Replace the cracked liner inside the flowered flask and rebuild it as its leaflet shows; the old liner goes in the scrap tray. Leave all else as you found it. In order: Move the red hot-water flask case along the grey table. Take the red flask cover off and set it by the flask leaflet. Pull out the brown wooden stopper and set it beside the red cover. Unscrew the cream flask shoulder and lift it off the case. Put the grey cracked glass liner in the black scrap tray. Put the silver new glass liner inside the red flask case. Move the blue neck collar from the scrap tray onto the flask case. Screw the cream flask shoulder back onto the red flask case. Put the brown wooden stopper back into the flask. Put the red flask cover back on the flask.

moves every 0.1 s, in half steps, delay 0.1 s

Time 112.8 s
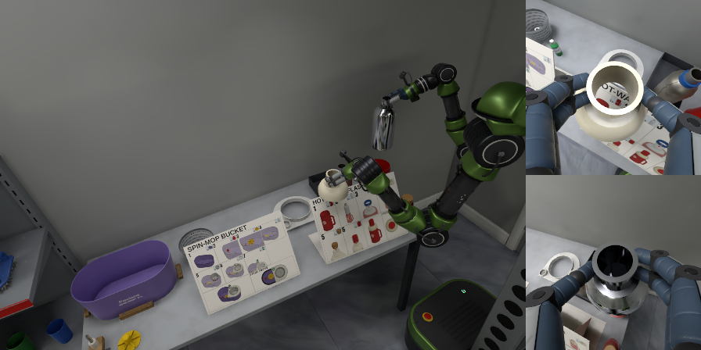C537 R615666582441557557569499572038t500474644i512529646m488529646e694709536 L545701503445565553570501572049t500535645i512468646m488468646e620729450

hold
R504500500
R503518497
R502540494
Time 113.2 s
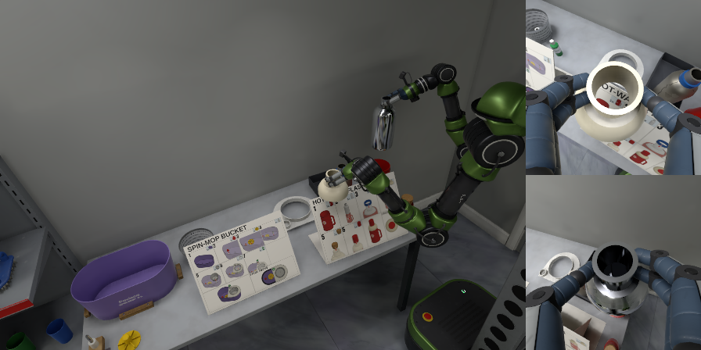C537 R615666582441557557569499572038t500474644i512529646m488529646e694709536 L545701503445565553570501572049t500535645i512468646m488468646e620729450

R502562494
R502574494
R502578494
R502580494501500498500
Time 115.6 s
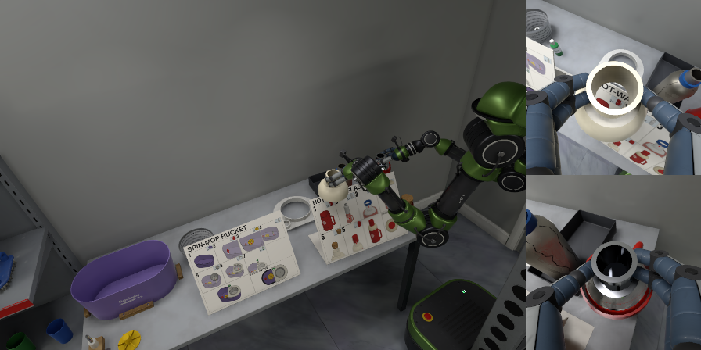C537 R614741580442557558569498572038t500474644i512529646m488529646e726730510 L545701503445565553570501572049t500535645i512468646m488468646e620729450

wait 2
R503502499500498500500t500524492i500478493m500478493
Rt500508498i500492498m500492498
Rt500499500i500501500m500501500
R504502500500498500500t500498500i500502500m500502500
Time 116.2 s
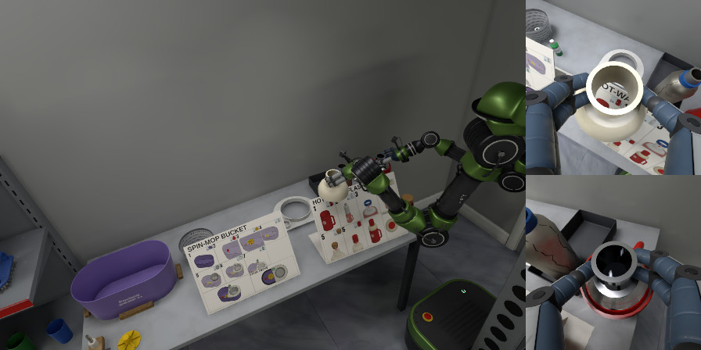C537 R614741580441557557569498573040t500472645i512529646m488529646e726730510 L545701503445565553570501572049t500535645i512468646m488468646e620729450

Rt500497500i500503500m500503500
R504500500t500497500i500504500m500504500
R507494494500502500500t500486500i500513500m500512500
R513486488t500480501i500522500m500518501
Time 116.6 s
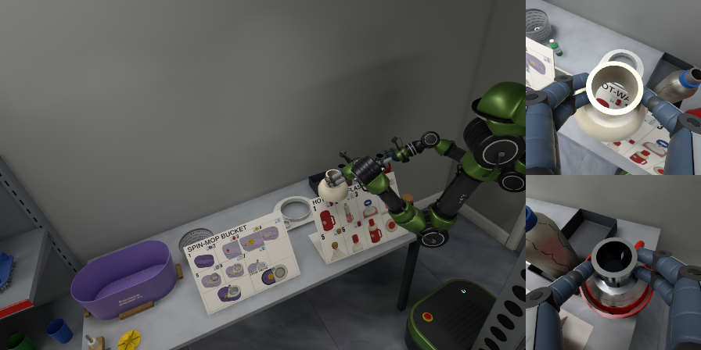C537 R615742580441557557568498573046t500470645i512533646m488532646e726730510 L545701503445565553570501572049t500535645i512468646m488468646e620729450

R527474474i500518500
R533460464500502500500i500508500m500509500
R520440454493502495500t500496500
R492424454487502489500
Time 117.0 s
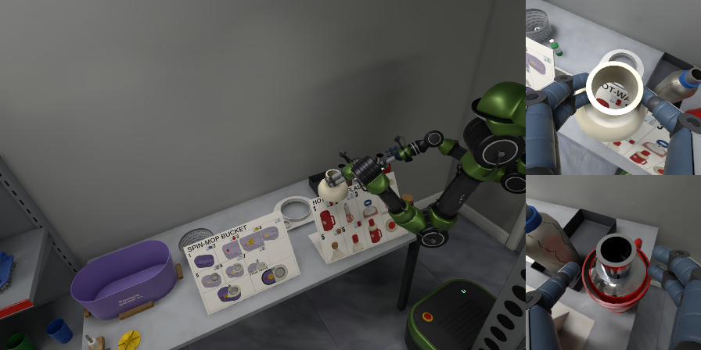C537 R618738577441557557569498572082t500451646i512552646m488549647e729731508 L545701503445565553570501572049t500535645i512468646m488468646e620729450

R448424463479504481500
R411440476473504475500i500499500
R385468486470504471500
R374490488468504471500
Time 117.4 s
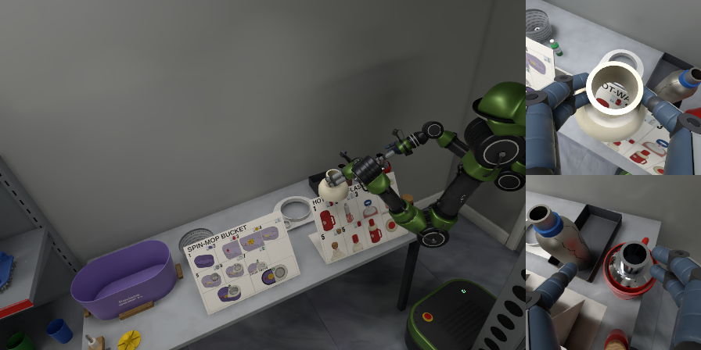C537 R609727570450570551570499571084t500449646i512550647m488550647e712725516 L545701503445565553570501572049t500535645i512468646m488468646e620729450

R372506487470504471500
R373512485470504473500
R375516486471504474500
R378518487471502476500
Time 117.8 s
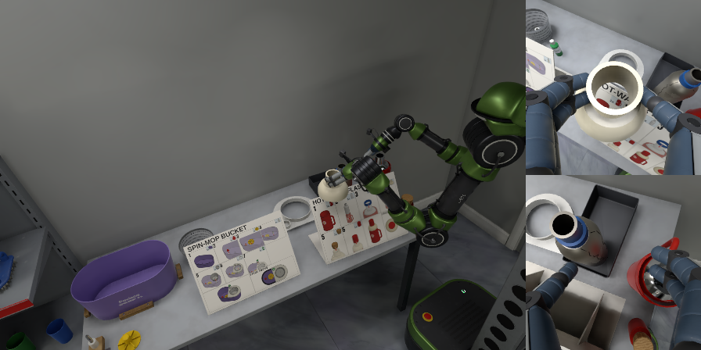C537 R590728568463584540572499570084t500449646i512550647m488550647e695715522 L545701503445565553570501572049t500535645i512468646m488468646e620729450

R398516491476502480500
R424510492482502485500
R457506494490502492500
hold
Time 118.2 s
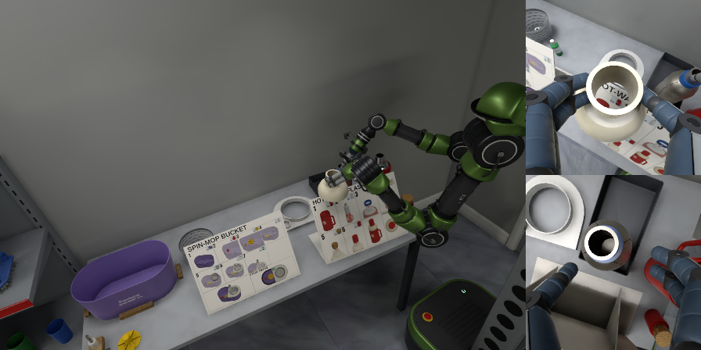C537 R571731566476594526573499568084t500449646i512550647m488550647e674695529 L545701503445565553570501572049t500535645i512468646m488468646e620729450

hold
hold
hold
hold
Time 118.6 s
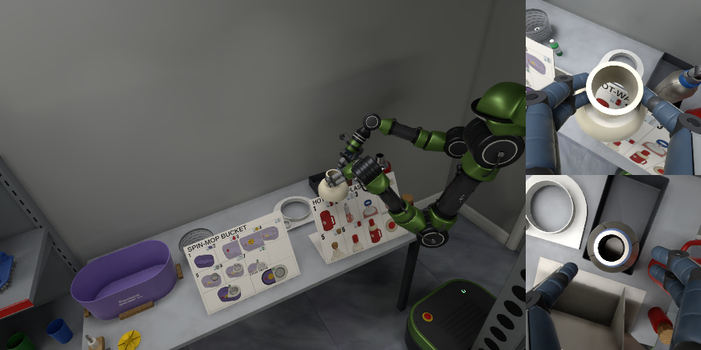C537 R569731566477594526573500568084t500449646i512550647m488550647e673694529 L545701503445565553570501572049t500535645i512468646m488468646e620729450

hold
R499512504
R495528507
R489544511
R487550512
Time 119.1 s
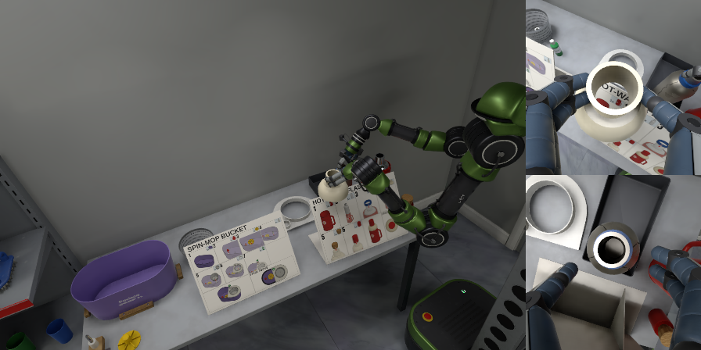C537 R569734566477594526573500568084t500449646i512550647m488550647e673693529 L545701503445565553570501572049t500535645i512468646m488468646e620729450

R489550513 L503498499
R491542512
R495526507
R499512502499500502500
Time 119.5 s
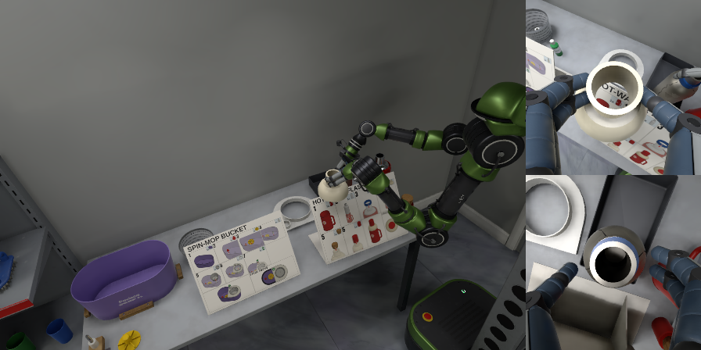C537 R566742569477594525573500568084t500449646i512550647m488550647e671690530 L545701503445565553570501572049t500535645i512468646m488468646e620729450

hold
hold
hold
Rt500508500i500491500m500492500
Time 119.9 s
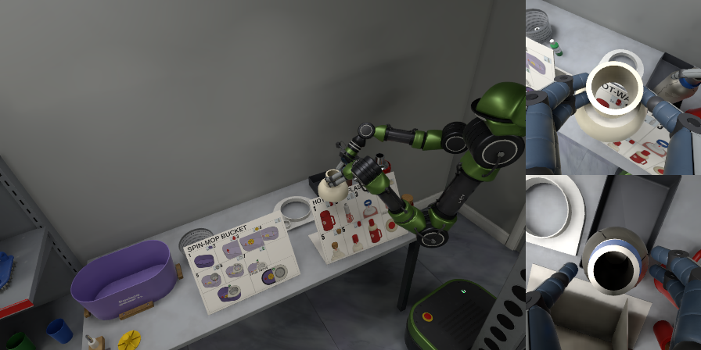C537 R565744569476594525573500568084t500449646i512550647m488550647e671689531 L545701503445565553570501572049t500535645i512468646m488468646e620729450

Rt500511500i500488500m500488500
Rt500511500i500488500m500488500
Rt500511500i500488500m500488500
Rt500501500i500499500m500499500
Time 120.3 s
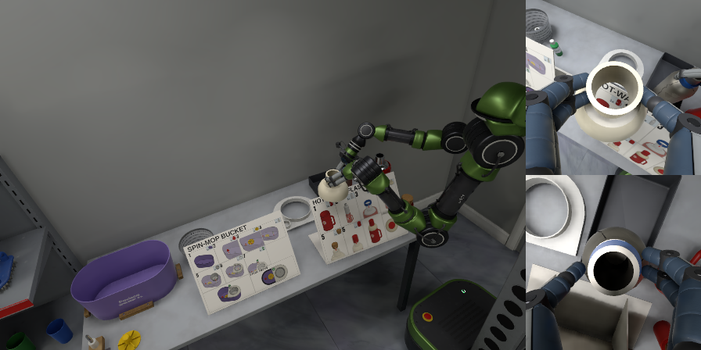C537 R565744569476594525573500568062t500460646i512539647m488539647e671689531 L545701503445565553570501572049t500535645i512468646m488468646e620729450

R503498499t500510498i500492499m500493499
Rt500522494i500483497m500483497
Rt500535488i500473493m500473493
Rt500534487i500472492m500472492
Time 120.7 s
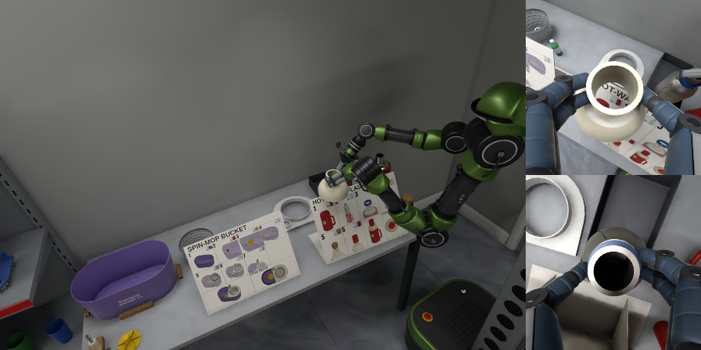C537 R565744569476594525573500568051t500466645i512535646m488534646e671689531 L545701503445565553570501572049t500535645i512468646m488468646e620729450

Rt500534487i500470491m500471491
hold
Rt500533488
Rm500471492
hold
R504494500
R504484500
R503470499
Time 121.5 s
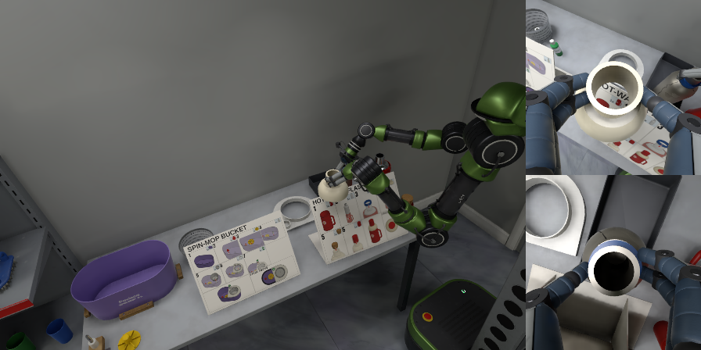C537 R565744569476594525573500568050t500467644i512534646m488534646e671689531 L545701503445565553570501572049t500535645i512468646m488468646e620729450

R503458499
R503452499
R503450499
R506448500
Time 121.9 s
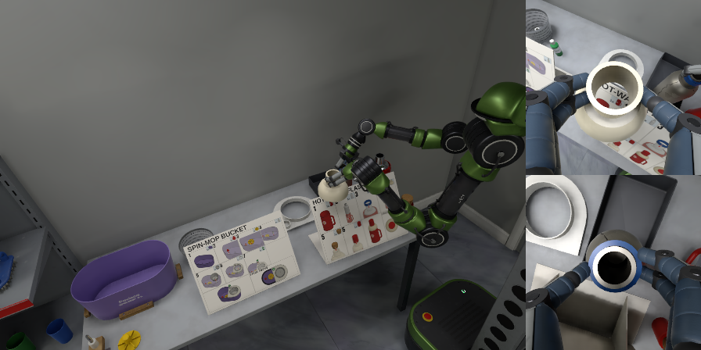C537 R565737569476594525573500568050t500467644i512534646m488534646e670689531 L545701503445565553570501572049t500535645i512468646m488468646e620729450

R522444504
R544444508499500497500
R577458517
R605474523
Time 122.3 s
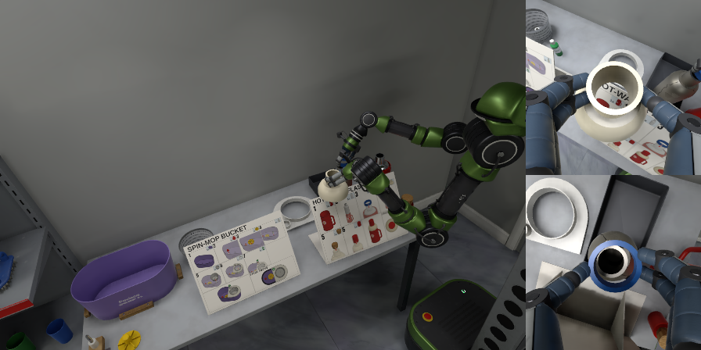C537 R568730570476594525573500568050t500467644i512534646m488534646e672691531 L545701503445565553570501572049t500535645i512468646m488468646e620729450

R623486526499502497500
R630492529500502496500
R630494529
R630494529500502496500
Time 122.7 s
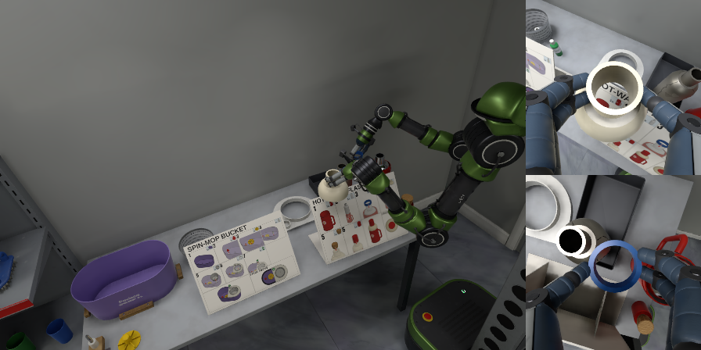C537 R586726574477594525574500568050t500467644i512534646m488534646e683702532 L545701503445565553570501572049t500535645i512468646m488468646e620729450

R628498528
R620504527500502496500
R591520520
R556532511
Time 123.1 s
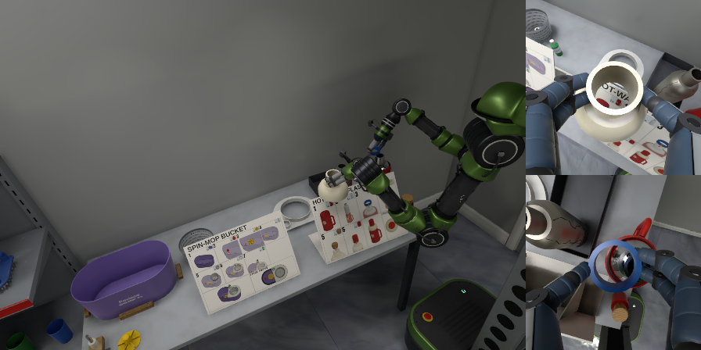C537 R607726579479594525574499567050t500467644i512534646m488534646e695712532 L545701503445565553570501572049t500535645i512468646m488468646e620729450

R526530504t500532489
R510518502
hold
hold
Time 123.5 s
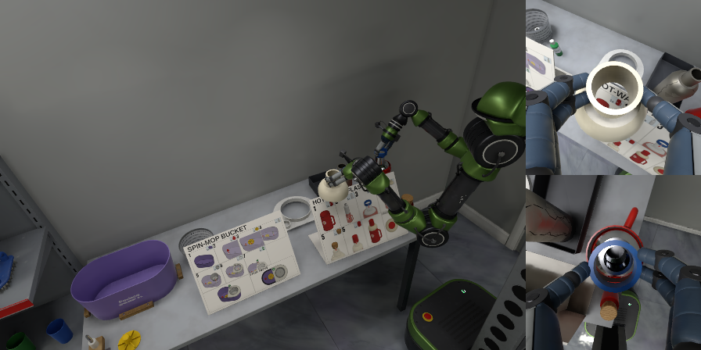C537 R614730581480595525574498567050t500467644i512534646m488534646e700715531 L545701503445565553570501572049t500535645i512468646m488468646e620729450

hold
R503502503
R502506507
R502512507
R500516504
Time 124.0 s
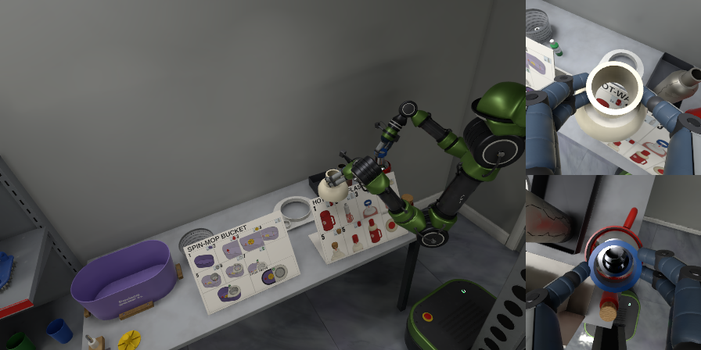C537 R614731582480595525574498567050t500467644i512534646m488534646e700715531 L545701503445565553570501572049t500535645i512468646m488468646e620729450

R502518501
R503516499
hold
hold
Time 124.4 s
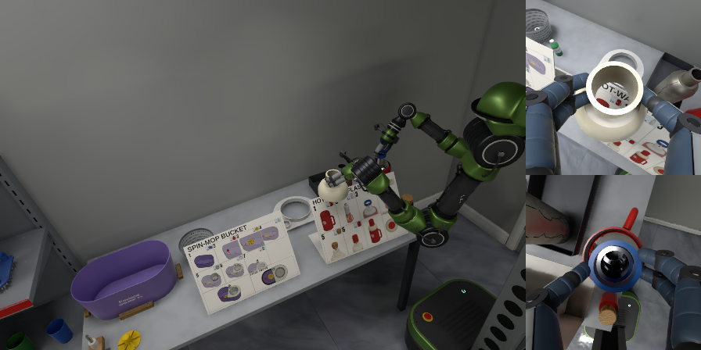C537 R613734582480595525574498567050t500467644i512534646m488534646e700715531 L545701503445565553570501572049t500535645i512468646m488468646e620729450

hold
R503500499
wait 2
R503510499
R503524499
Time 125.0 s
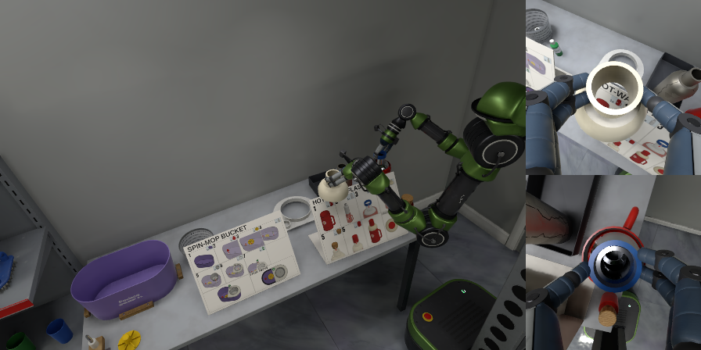C537 R613735582480595525574498567050t500467644i512534646m488534646e700716531 L545701503445565553570501572049t500535645i512468646m488468646e620729450

R504534500
R504538500499500502500
R503536499
R503534499
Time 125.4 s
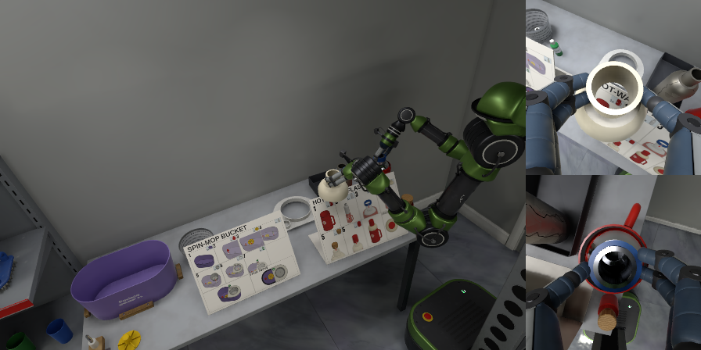C537 R614740582480595525574498567050t500467644i512534646m488534646e702717530 L545701503445565553570501572049t500535645i512468646m488468646e620729450

R503522499
hold
hold
R503502499500498500500t500524493i500477494m500478494
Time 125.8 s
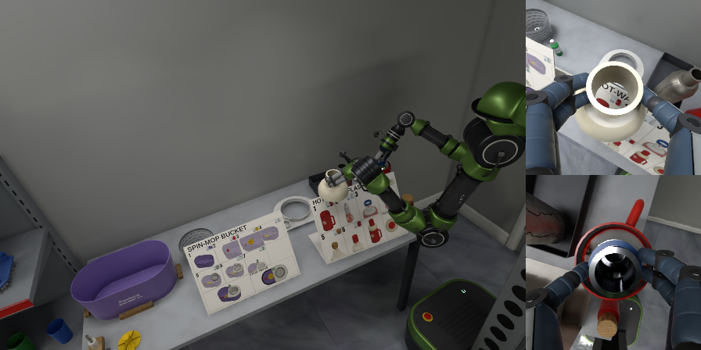C537 R613744582480595525574499567050t500467644i512534646m488534646e703718529 L545701503445565553570501572049t500535645i512468646m488468646e620729450

Rt500508499i500492499m500492499
Rt500499500i500501500m500501500
R503502499500498500500t500498500i500502500m500502500
Rt500498500i500503500m500503500
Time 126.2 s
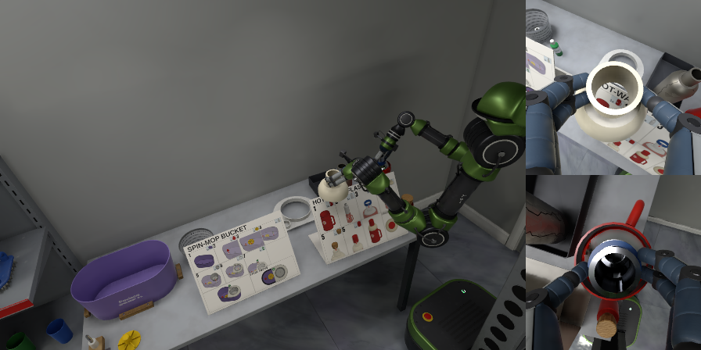C537 R613744582480595525574498567053t500465644i512535646m488535646e703717529 L545701503445565553570501572049t500535645i512468646m488468646e620729450

R503500499t500497500i500504500m500504500 L506498502
R506490496500502500500t500487500i500512500m500513500 L513500522500494500500
R509478493t500479500i500519500m500519500 L525502546500490500500
R513456488t500474501i500525500m500524500 L540504580500482500500
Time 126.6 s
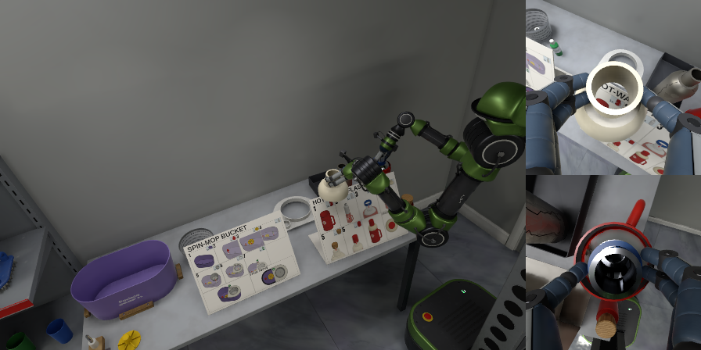C537 R614744582480595525574498567069t500457645i512543646m488543647e703718529 L546701505444565552568501573049t500535645i512468646m488468646e622729451

R519438484501500503500t500473501i500527500m500525500 L554506604500476500500
R529442481506494511500t500483501i500518500m500516500 L565508620499472502500
R538460478513488522500t500489500i500511500m500512500 L572508624501470503500
R544490481519484529500i500503500m500505500 L579508623501470503500
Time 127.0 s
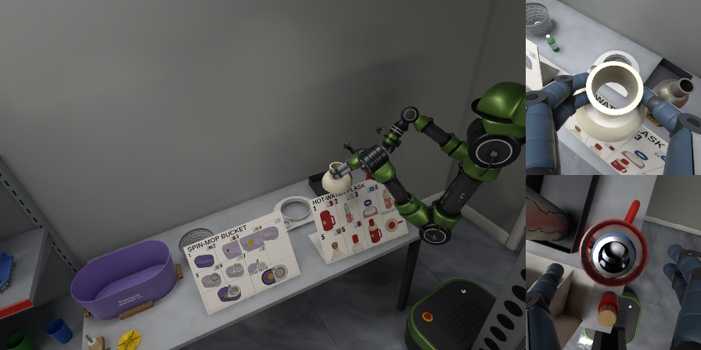C537 R616736580478594526574499568123t500429646i512571647m488569647e704718528 L552703520439565544559501580049t500535645i512468646m488468646e627730454

R543514482521482534500 L585508619502472501500
R541530488521482534500 L588508616502472501500
R538538489521482534500 L592510613502472501500
R538540491523482535500 L597508610502474501500
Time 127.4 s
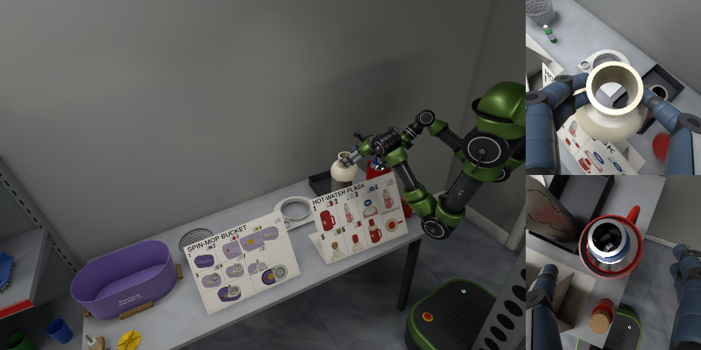C537 R622736577459585533566503575126t500425646i512574647m488574647e716726520 L565704540432565533544502590049t500535645i512468646m488468646e633730460

R538540491523480535500 L601508605502474501500
R540540492523480535500 L605508600502474501500
R538540491523480535500 L609508596502474501500
R538542491523482535500 L613508591502474501500
